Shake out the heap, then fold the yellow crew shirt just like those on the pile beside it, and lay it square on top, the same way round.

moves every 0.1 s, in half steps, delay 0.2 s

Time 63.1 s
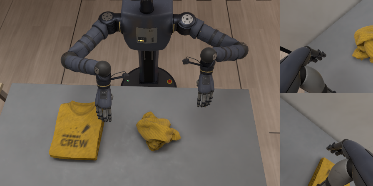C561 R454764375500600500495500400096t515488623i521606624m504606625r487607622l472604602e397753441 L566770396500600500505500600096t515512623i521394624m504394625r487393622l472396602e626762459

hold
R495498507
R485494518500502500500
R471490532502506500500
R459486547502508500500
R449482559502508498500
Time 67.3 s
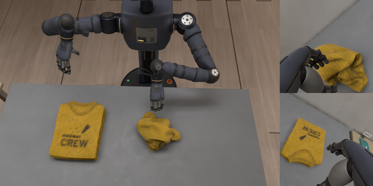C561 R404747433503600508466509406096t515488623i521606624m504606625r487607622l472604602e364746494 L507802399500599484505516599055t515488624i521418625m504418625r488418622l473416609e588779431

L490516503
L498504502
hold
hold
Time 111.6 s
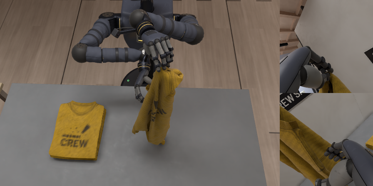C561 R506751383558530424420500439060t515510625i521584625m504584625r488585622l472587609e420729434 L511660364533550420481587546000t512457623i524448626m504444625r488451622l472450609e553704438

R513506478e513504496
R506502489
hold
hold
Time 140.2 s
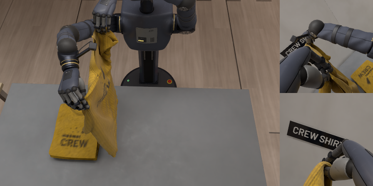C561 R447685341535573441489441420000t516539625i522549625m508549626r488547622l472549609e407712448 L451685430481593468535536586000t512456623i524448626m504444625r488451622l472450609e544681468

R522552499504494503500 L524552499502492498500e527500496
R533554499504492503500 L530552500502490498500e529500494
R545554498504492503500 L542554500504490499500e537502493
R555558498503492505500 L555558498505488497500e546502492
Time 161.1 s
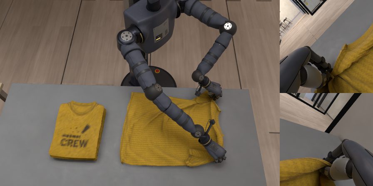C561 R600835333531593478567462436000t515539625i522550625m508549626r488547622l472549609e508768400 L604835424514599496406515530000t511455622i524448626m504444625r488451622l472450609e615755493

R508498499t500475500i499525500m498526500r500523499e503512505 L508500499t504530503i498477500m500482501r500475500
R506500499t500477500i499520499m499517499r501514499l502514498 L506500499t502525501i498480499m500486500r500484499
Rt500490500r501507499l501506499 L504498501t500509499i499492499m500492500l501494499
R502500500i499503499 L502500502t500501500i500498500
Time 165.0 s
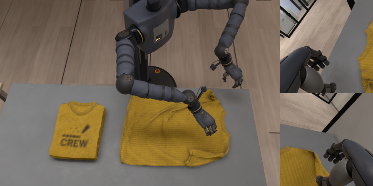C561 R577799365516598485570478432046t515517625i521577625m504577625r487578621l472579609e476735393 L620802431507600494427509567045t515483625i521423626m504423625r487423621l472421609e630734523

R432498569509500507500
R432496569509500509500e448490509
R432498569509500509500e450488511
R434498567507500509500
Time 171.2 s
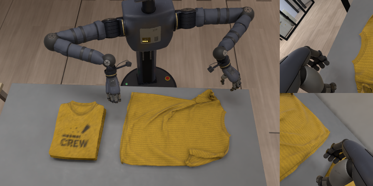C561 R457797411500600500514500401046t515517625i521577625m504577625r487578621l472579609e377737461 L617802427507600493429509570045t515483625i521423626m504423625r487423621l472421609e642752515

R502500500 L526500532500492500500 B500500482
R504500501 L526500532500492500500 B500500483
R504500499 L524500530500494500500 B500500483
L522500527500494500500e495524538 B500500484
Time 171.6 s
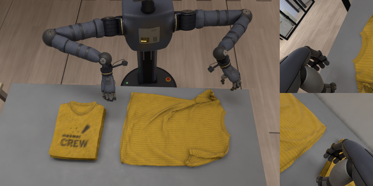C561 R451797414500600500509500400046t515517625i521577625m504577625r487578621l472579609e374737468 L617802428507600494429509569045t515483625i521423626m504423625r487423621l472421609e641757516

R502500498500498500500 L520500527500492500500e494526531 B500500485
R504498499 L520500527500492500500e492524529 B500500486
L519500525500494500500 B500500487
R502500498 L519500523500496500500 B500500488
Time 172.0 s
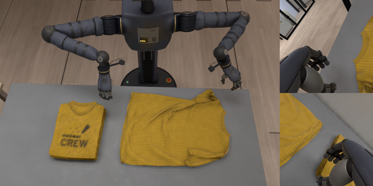C561 R446797416500600500504500400046t515517625i521577625m504577625r487578621l472579609e371737474 L618802428507600494428509569045t515483625i521423626m504423625r487423621l472421609e640762517

R504502499 L517500523500496498500 B500500489
R504500499500498500500 L515500520500494498500 B500500491
R502500498 L514500518502494500500 B500500492
R502500498 L512500516 B500500492
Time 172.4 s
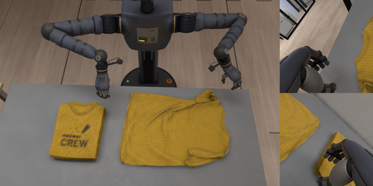C561 R443797418500600500501500400046t515517625i521577625m504577625r487578621l472579609e370736478 L618802429507600494428510569045t515483625i521423626m504423625r487423621l472421609e638766519

R504500499 L510500514500498500500 B500500493
R504500499 L510500512500496500500 B500500495
R505500497500498500500 L508500511500496500500 B500500496
L507500509
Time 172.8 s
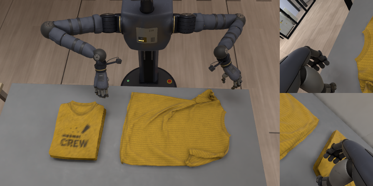C561 R441797419500600500499500400046t515517625i521577625m504577625r487578621l472579609e369736480 L619802430507600494428509569045t515483625i521423626m504423625r487423621l472421609e637768520

R502500498 L505500507 B500500498
R504500499 L505500505500498500500
R504500499500498500500 L503500505
R502500498
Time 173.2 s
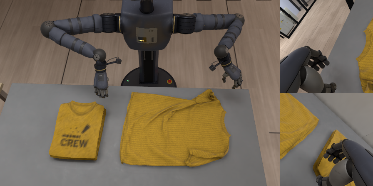C561 R441797419500600500499500400046t515517625i521577625m504577625r487578621l472579609e369735480 L620802431507600494427509568045t515483625i521423626m504423625r487423621l472421609e636770521

L502500502
hold
R502500500
hold
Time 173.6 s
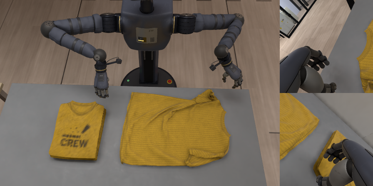C561 R442797419500600500500500400046t515517625i521577625m504577625r487578621l472579609e370735480 L620802431507600494427509567045t515483625i521423626m504423625r487423621l472421609e636770522

hold
hold
hold
R501500496 L501500496 B498500500
R499500492 L499500492 B497500500
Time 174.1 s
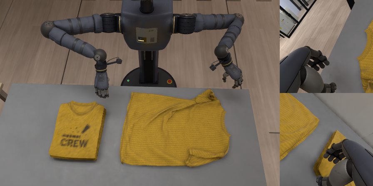C561 R442797419500600500500500400046t515517625i521577625m504577625r487578621l472579609e370735479 L620802431507600494427509567045t515483625i521423626m504423625r487423621l472421609e636770522

R499500492 L499500492 B495500500
R499500490 L499500490 B494500500
R500498486 L500498486 B493500500
R499498482 L499498482 B491500500
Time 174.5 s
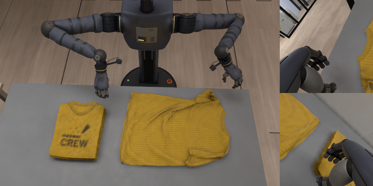C561 R442797419500600500500500400046t515517625i521577625m504577625r487578621l472579609e370735480 L620802431507600494427509567045t515483625i521423626m504423625r487423621l472421609e636769522

R499500480 L499500480 B489500500
R499500480 L499500480 B489500500
R499498478 L499500478 B488500500
R500500474 L500500474 B487500500
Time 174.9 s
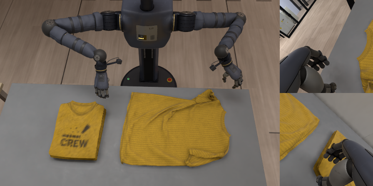C561 R442797419500600500500500400046t515517625i521577625m504577625r487578621l472579609e371734482 L620802431507600495427509567045t515483625i521423626m504423625r487423621l472421609e638767522

R498500471 L500500472 B486500500
R498500471 L498498471 B485500500
R498500471 L498498471 B484500500
R498500471 L498500469 B484500500
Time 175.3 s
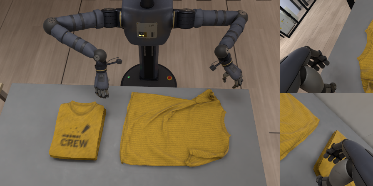C561 R442797418500600500500500400046t515517625i521577625m504577625r487578621l472579609e373734485 L620802431507600495427509567045t515483625i521423626m504423625r487423621l472421609e639763521

R498500469 L499500467 B484500500
R499500467e512490484 L499500467 B484500500
R499500467 L498500469 B484500500
R498498469 L498500469 B484500500
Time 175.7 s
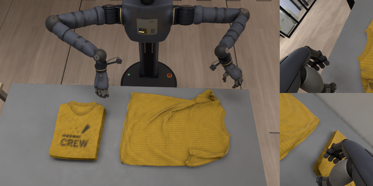C561 R442797419500600500500500400046t515517625i521577625m504577625r487578621l472579609e376733488 L620802431507600495427509567045t515483625i521423626m504423625r487423621l472421609e640759521

R498498469 L498498469 B484500500
R498500469 L498498469 B484500500
R498500471 L498500471 B485500500
R500500474 L500500474 B486500500
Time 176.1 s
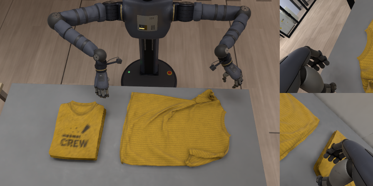C561 R442797419500600500500500400046t515517625i521577625m504577625r487578621l472579609e378732492 L620802432507600495427509567045t515483625i521423626m504423625r487423621l472421609e640755521

R500500474 L499500476 B487500500
R499500476 L499500476 B488500500
R499500480 L499498478 B489500500
R499500482 L499498482 B490500500
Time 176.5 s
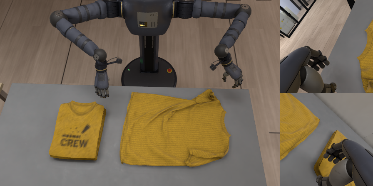C561 R442797419500600500500500400046t515517625i521577625m504577625r487578621l472579609e381732495 L620802432507600495427509567045t515483625i521423626m504423625r487423621l472421609e640752522

R498500484 L498500484 B491500500
R498500486 L500500486 B493500500
R500500488 L500500488 B494500500
R499500490 L499500492 B496500500
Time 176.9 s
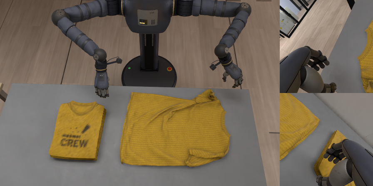C561 R442797419500600500500500400046t515517625i521577625m504577625r487578621l472579609e383732497 L620802432507600494427509567045t515483625i521423626m504423625r487423621l472421609e639750522

L499500496 B497500500
R500500498
hold
hold
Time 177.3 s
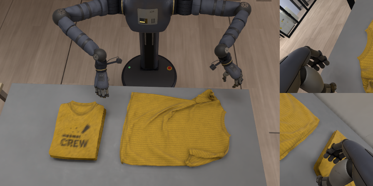C561 R442797419500600500500500400046t515517625i521577625m504577625r487578621l472579609e384732498 L620802432507600494427509567045t515483625i521423626m504423625r487423621l472421609e639749522

R508506503t500503499i500499500m500499500r500499500l500499500 L496504499500498500500t500501500i500499500m500499500r500498500l500499500
R515512506t500505499r500497500l500498500 L492508499500494500500t500502500i500498500m500498500r500497500l500498500
R525520512t501512498i500495500m500497500 L488512496502490502500l500498500
R534528515500498500500t500502500i500499500m500499500 L484516496502488502500
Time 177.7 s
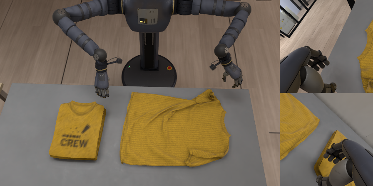C561 R443798420500600500500500400045t515517625i521577625m504577625r487577621l472579609e384732498 L620803432507600494426509567045t515483625i521423626m504423625r487423621l472420609e639749522

R542534518t500509499i500494500m500497500 L482520495502486502500
R546538519t499494501i501500500m500500501 L478522495502484502500
R548538521500498500500m500500501 L478522495501482504500
R550538521i500502500m500501500 L478524495501482504500
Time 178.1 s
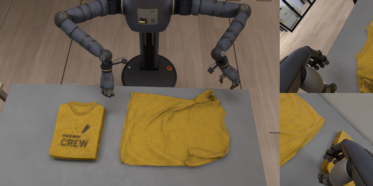C561 R450804423500600500501500400035t516524624i521574625m504574625r488575621l472577609e387733494 L617806431506600496420507560049t515485625i521421626m504421625r487420621l472419609e637748517

R550538521 L478522495502482502500
R548540521500498500500 L478522495502482502500
R548540521e533514468 L477522495502484502500
R548538521e539514467 L477522495502484502500
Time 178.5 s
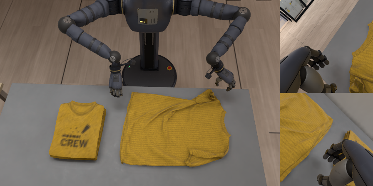C561 R461812427500600500502500400040t515520624i521574625m504574625r488575621l472577609e392737487 L612811430504600498413505548049t515485625i521421626m504421625r487420621l472419609e634747508

R548538521500498500500 L478524495501482504500
R548538521 L478524495501482504500
R544534518 L480520495502484502500
R538530518 L482516495500488502500
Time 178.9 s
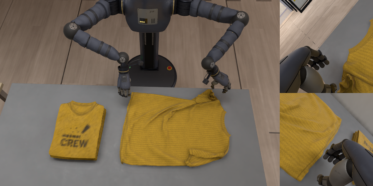C561 R471821432500600500503500400040t515519624i521574625m504575625r488575621l472577609e400740480 L607817429502600499407502536049t515485625i521421626m504421625r487420621l472419609e630747501

R526522514 L486512498500490502500
R519514509500498500500 L492508499e490494486
R510508503 L496504499500498500500e495494493
L498500500500498500500
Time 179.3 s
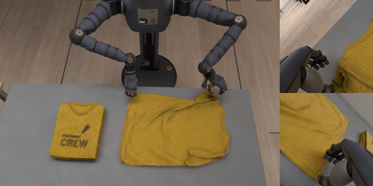C561 R480828435500600500503500400040t515519624i521574625m504575625r488575621l472577609e407745475 L603821428500600500404500527049t515485625i521421626m504421625r487420621l472419609e627748495

hold
hold
R500504502 L500506500
R500510502 L500514500
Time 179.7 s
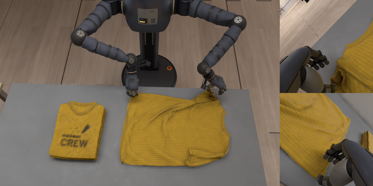C561 R481829436500600500504500400040t515519624i521574625m504575625r488575621l472577609e408746475 L602821428500600500403500525049t515485625i521421626m504421625r487420621l472419609e626747494

R500518500 L500524500
R500522500 L500532500
R500524500 L500536500
R500524500 L500534498
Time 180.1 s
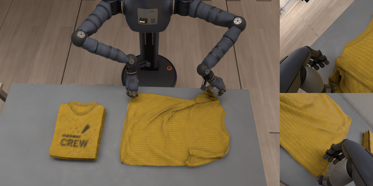C561 R481832436500600500504500400040t515519624i521574625m504575625r488575621l472577609e408747474 L602825428500600500403500525049t515485625i521421626m504421625r487420621l472419609e625748493

R500524500 L500534498
R500522500 L500532500
R500518500 L500526500
R500514500 L500518500
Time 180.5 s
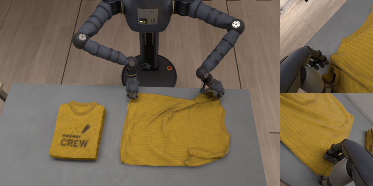C561 R481837436500600500504500400040t515519624i521574625m504575625r488575621l472577609e409751474 L602833428500600500403500525049t515485625i521421626m504421625r487420621l472419609e624751492

L500508500
hold
hold
hold
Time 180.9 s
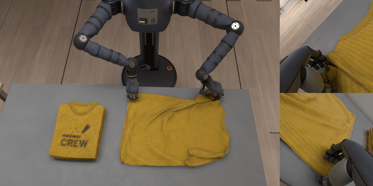C561 R481839436500600500504500400040t515519624i521574625m504574625r488575621l472577609e409753473 L602836428500600500403500525049t515485625i521421626m504421625r487420621l472419609e624753491

Rt500505500i500496500m500495500r500495500l500496500 Lt500494500i500505500m500505500r500505500l500504500
hold
Rt500505500i500496500r500495500l501496500 Li500506500m500505500r500505500l500504500
Rt500504500i500496500m500496500r500495500l501495500 Lt500495500i500506500m500505500r500505500l500504500
Rt500504500i500496500m500496500r500495500 Lt500495500i500506500m500505500r500505500l500504500
Rt500504500i500496500m500496500r500495500l500496500 Lt500495500i500506500m500505500r500505500l500504500
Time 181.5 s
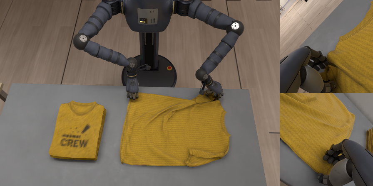C561 R481839436500600499504499400031t515524624i521570625m504570625r488570621l472574609e409753473 L602836428500600500403500525039t515480625i521426626m504426625r487425621l472422609e624753491

Rt500504500i500496500m500496500r500495500l500495500 Lt500495500i500506500m500505500r500505500l500505500
Rt500504500i500496500m500496500r500495500l500495500 Lt500495500i500506500m500505500r500505500l500505500
Rt500504500i500496500m500496500r500495500l500495500 Lt500494500i500506500m500505500r500505500l500505500
Rt500504500i500496500m500495500r500495500l500494500 Lt500494500i500506500m500505500r500505500l500505500
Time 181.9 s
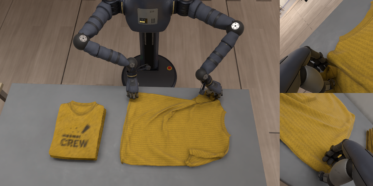C561 R481839436500600500504500400023t515528624i521566625m504566625r488564621l473568610e409753473 L602836428500600500403500525027t515475625i521433626m504432625r487431621l472427609e624753491

Rt500504500i500496500r500495500l500494500 Lt500495500i500506500m500505500r500505500l500506500
Rt500505500i500496500m500495500r500495500l500494500 Lt500494500i500506500m500505500r500505500l501506500
Rt500505500i500495500m500495500r500495500l500494500 Lt500494500i500507500m500505500r500505500l501506500
Rt500505500i500495500m500495500r500495500l500494500 Lt500494499i500507499m500505500r500505500l500506500
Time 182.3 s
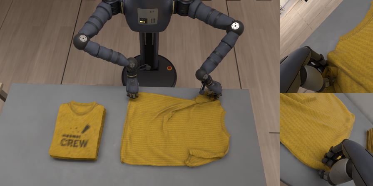C561 R481839436500600500504500400014t515532624i521561625m504561625r487558622l472561610e409753473 L602836428500600500403500525014t515468625i521441626m504438625r487437622l472434609e624753491

Rt500505500i500495500m500495500r500495500l500494500 Lt500494499i500507499m500505500r500505500l500506500
Rt500505500i500495500m500495500r500495500l500494500 Lt500493499i500507498m500505500r500505500l500506500
Rt500506500i500494500m500495500r500495500l500495499 Lm500505500r500505500l500506500
Rt500508499i500493499m500494499 Lt500498499i500503499m500506500r501505500l500506500
